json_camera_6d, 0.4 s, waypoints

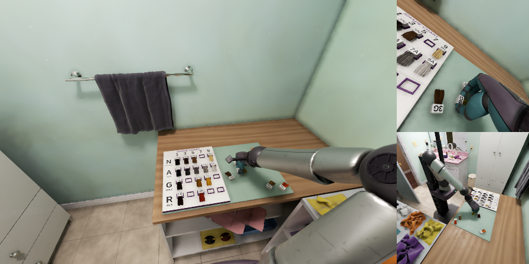R 200 185 765, 0 80 61, -5 -60 79, 8, tips 15 31 124, 15 64 125, 6 44 67, -10 40 58, -21 39 53. Base. Camera 639, 0 -80 -61
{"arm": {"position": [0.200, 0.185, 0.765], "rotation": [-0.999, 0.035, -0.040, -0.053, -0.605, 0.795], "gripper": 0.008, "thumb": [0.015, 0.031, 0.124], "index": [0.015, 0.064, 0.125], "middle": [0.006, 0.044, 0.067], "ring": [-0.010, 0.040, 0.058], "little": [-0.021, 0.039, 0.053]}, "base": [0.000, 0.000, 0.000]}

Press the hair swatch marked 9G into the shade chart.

{"arm": {"position": [0.199, 0.168, 0.752], "rotation": [-0.999, 0.030, -0.034, -0.045, -0.604, 0.796], "gripper": 0.000, "thumb": [0.016, 0.047, 0.120], "index": [0.018, 0.049, 0.120], "middle": [0.007, 0.045, 0.063], "ring": [-0.010, 0.041, 0.057], "little": [-0.020, 0.040, 0.052]}, "base": [0.000, 0.000, 0.000]}
